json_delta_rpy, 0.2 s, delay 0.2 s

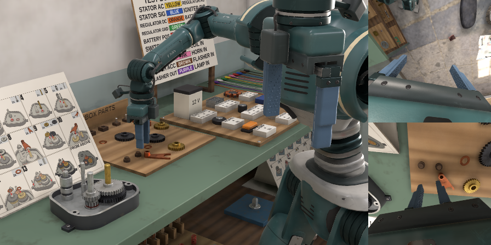R 340 -400 73, 0 0 -100, -60 -80 0, 32. L 362 447 417, 0 0 -100, 0 100 0, 110. Base. Camera 696 994 635, -31 -89 -33, -95 33 0

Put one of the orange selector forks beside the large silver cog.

{"right": {"position": {"x": -3.9, "y": -6.0, "z": -16.0}, "rotation": {"roll": 0.1, "pitch": 0.0, "yaw": -0.8}}}
